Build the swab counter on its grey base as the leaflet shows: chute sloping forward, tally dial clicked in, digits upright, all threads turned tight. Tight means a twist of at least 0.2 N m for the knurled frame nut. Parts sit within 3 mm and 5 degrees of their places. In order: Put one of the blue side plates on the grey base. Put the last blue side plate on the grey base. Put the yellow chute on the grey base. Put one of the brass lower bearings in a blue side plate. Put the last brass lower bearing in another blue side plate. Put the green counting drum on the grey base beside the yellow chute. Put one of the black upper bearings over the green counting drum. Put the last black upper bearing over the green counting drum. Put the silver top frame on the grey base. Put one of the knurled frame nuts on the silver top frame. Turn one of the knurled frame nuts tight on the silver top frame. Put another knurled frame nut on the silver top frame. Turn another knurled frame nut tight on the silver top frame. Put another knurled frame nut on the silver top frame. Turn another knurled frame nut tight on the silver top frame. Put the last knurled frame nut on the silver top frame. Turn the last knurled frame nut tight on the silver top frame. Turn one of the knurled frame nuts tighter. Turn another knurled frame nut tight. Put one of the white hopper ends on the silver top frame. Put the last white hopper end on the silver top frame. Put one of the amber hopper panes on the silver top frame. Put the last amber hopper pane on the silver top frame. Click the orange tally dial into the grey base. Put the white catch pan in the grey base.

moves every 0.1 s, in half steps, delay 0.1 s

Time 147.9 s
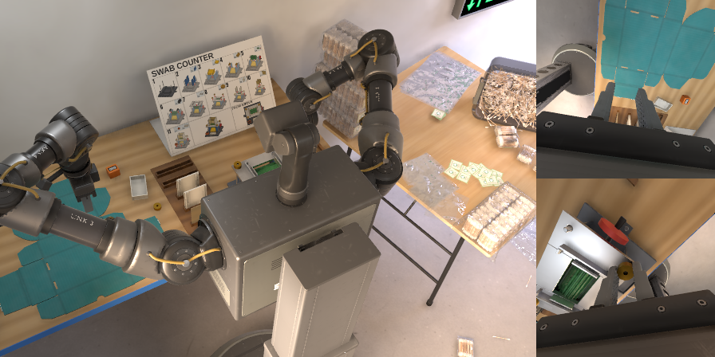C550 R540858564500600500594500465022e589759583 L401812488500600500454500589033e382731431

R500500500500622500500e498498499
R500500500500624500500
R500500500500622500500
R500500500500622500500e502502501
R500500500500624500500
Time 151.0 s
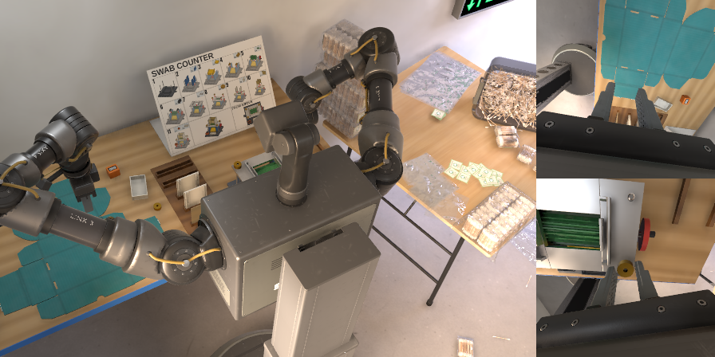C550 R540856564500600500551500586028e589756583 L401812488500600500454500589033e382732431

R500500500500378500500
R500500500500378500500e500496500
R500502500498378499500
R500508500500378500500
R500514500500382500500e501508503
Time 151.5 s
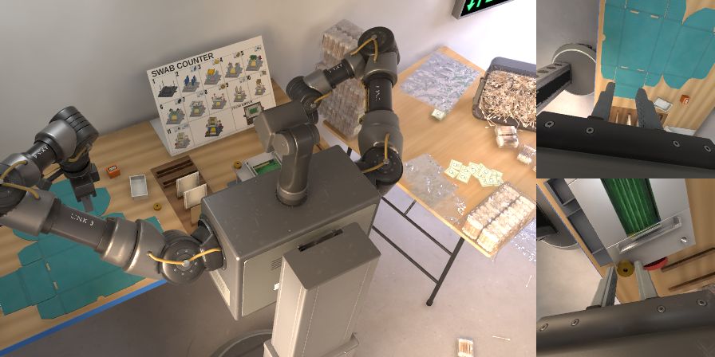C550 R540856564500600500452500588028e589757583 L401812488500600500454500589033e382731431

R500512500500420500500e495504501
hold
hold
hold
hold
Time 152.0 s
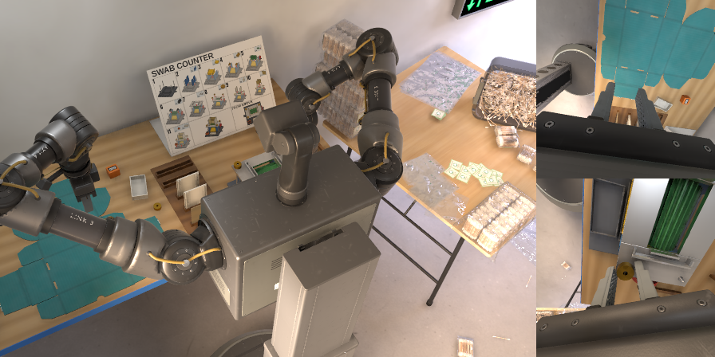C550 R540858564500600500418500557028e588757583 L401812488500600500454500589033e382731431

R502500501500508500472
R500500500500524500500
R500500500500560500500
R500500500500596500500
R500500500500618500500e500500500
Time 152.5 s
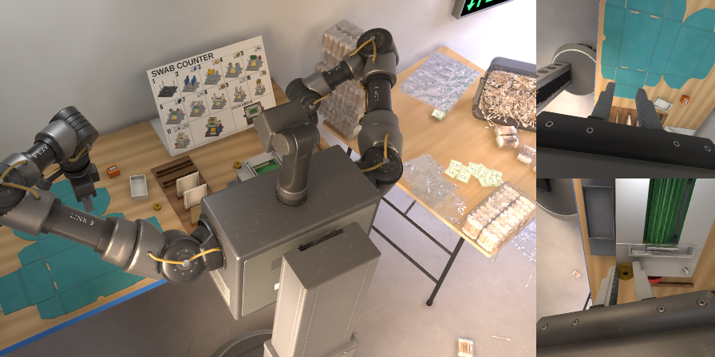C550 R540858564500600500444500583022e588758583 L401812488500600500454500589033e382731431

R500500500500624500500
R500500500500624500500
R500500500500624500500e504502500
R500500500500624500500
R500500500502624501500
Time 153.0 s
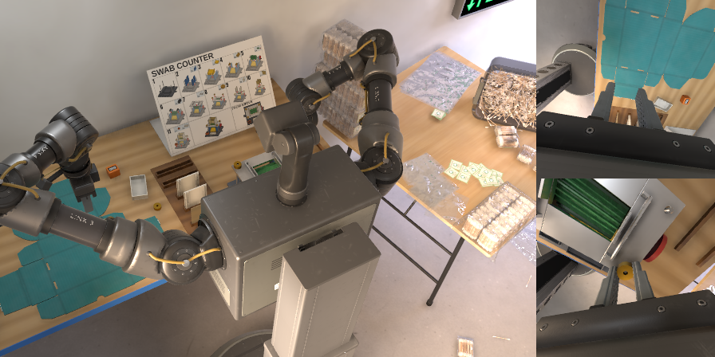C550 R540858564500600500545500590022e589758583 L401812488500600500454500589033e382732431

R500500500502624501500e500500500
R500500500500622500500
R500500500500622500500
R500500500500624500500e500502500
R500500500500624500500
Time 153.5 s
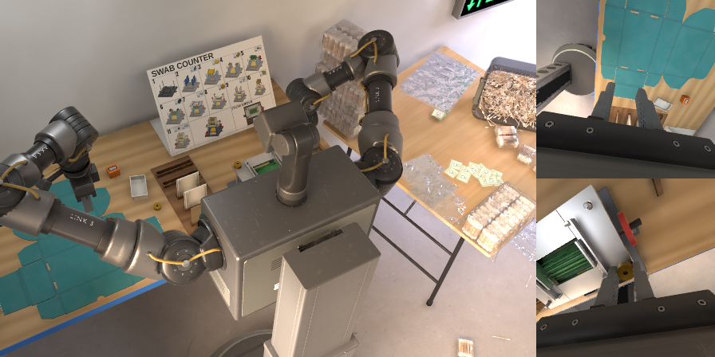C550 R540858564500600500600500505022e589759583 L401812488500600500454500589033e382731431

R502500501500624500500
R502500501500622500500e503500499
R502500501501624498500
R502500501501624498500
R502500501500624500500
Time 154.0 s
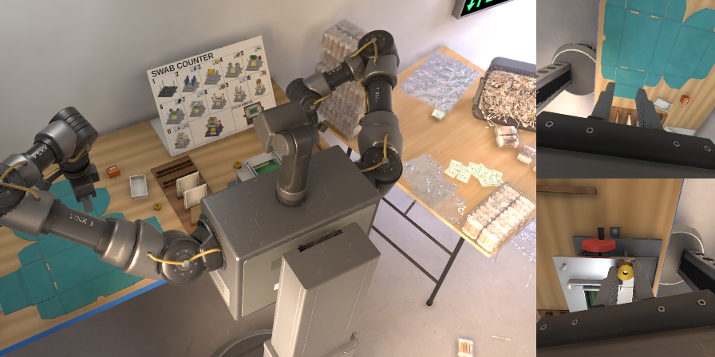C550 R540859564500600500554500416022e589760583 L401812488500600500454500589033e382732431

R502500501500622500500e500500500
R502500501500624500500
R502500501500624500500
R502500501500616500500e498500499
R503500499500576500500
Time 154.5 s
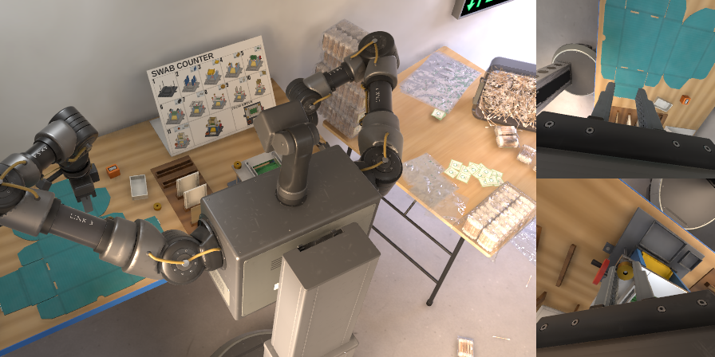C550 R540859564500600500455500411022e590760583 L401812488500600500454500589033e382731431

R503500499500534500500
hold
hold
hold
R503490499500488500510
R501482498500470500506
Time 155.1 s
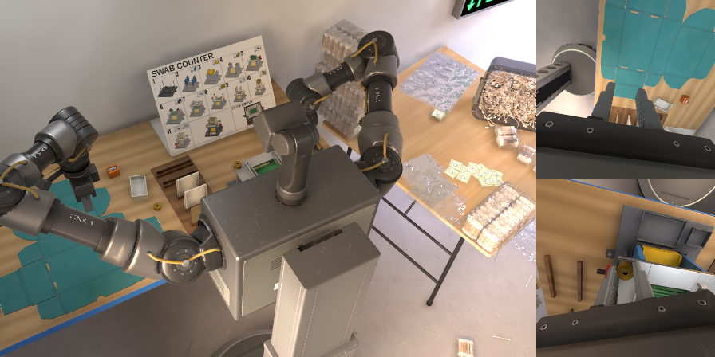C550 R540859564500600500442500418022e590760583 L401812488500600500454500589033e382732431

R501480498500434500500
R501482498500400500500
R501496498500382500500e497494498
R500502500500378500500
R499500502500378500500
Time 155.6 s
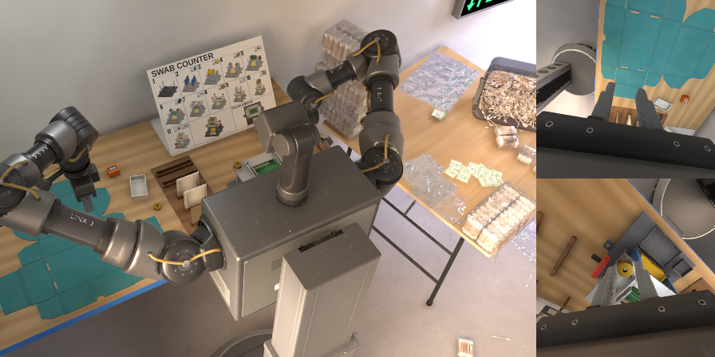C550 R540856564500600500509500400028e590758583 L401812488500600500454500589033e382732431

R500500500501378498500
R500500500501378498500e493496501
R501500498500378500500
R500500500500378500500
R500500500500376500500e500496500
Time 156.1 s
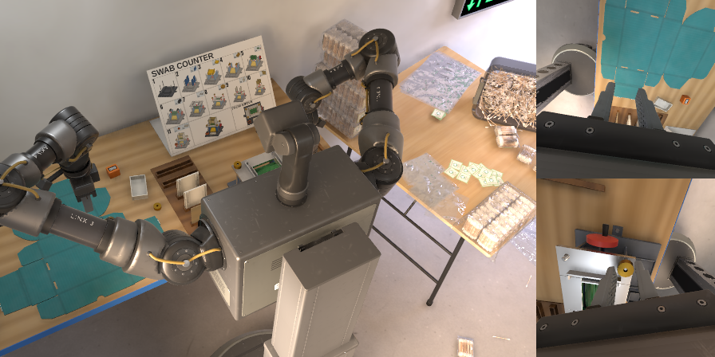C550 R540856564500600500590500457028e590758583 L401812488500600500454500589033e382732431

R500500500500376500500
R500500500500378500500
R500500500500378500500e500496500
R500500500500378500500
R500498500500378500500
